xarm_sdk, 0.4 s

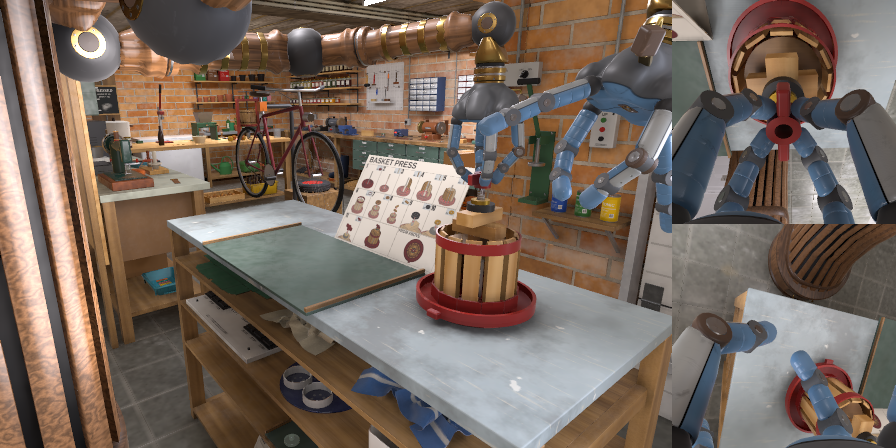R 456 -497 328, -39 23 -89, 53 85 -1, 27, tips 0 -24 179, 146 0 158, 0 23 179, -146 0 157. L 688 -221 288, 0 -1 -100, 65 -76 1, 28, tips 0 23 179, 24 0 178, 0 -24 178, -24 0 179. Base. Camera -117 -721 439, 61 74 -27, 77 -64 -2
right.set_servo_cartesian([456.5, -496.9, 328.1, -179.6, -26.8, 148.1])
right.set_gripper_position(119)
right.move_thumb(0.0, -23.7, 178.6)
right.move_index(145.5, -0.1, 157.8)
right.move_middle(0.5, 23.1, 179.1)
right.move_ring(-146.2, 0.0, 157.4)
left.set_servo_cartesian([688.2, -220.6, 287.8, 179.5, 0.4, 40.7])
left.set_gripper_position(122)
left.move_thumb(0.0, 23.3, 178.8)
left.move_index(24.0, -0.2, 178.4)
left.move_middle(0.4, -24.3, 178.2)
left.move_ring(-23.7, -0.3, 179.0)
base.move(0.0, 0.0, 0.0)

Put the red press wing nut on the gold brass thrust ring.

right.set_servo_cartesian([456.3, -497.0, 328.1, -179.6, -26.8, 148.1])
right.set_gripper_position(117)
right.move_thumb(0.0, -23.2, 179.1)
right.move_index(144.7, -0.1, 158.2)
right.move_middle(0.4, 23.2, 179.1)
right.move_ring(-146.2, 0.0, 157.6)
left.set_servo_cartesian([687.3, -220.9, 277.1, 179.1, 0.3, 37.2])
left.set_gripper_position(58)
left.move_thumb(0.0, 9.4, 171.4)
left.move_index(4.9, 0.8, 168.4)
left.move_middle(0.2, -4.7, 167.3)
left.move_ring(-2.8, 0.0, 167.1)
